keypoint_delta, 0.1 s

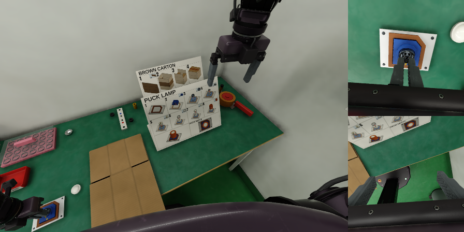R 170 253 348, 0 100 0, 99 0 16, 110. L -510 642 33, 0 100 0, 91 0 42, 7. Base. Camera 691, 0 78 63, 100 0 0

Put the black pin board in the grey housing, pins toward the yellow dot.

R499500501 L500505500496500500504500503 B500500500
